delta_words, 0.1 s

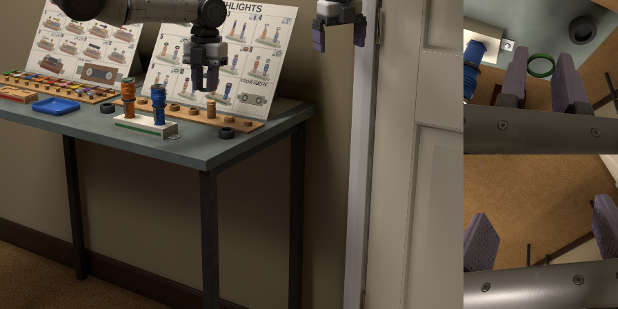R 250 402 1776, 3 100 1, 94 -3 35, 94. L -71 493 1748, -5 99 -10, 91 0 -42, 26. Base. Camera 609, 0 36 93, 100 1 0

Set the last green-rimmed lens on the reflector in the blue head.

R right 0 tipaway 0 L left 52 up 23 near 10 tipnear 3 tipleft 2 close 26 B500500500
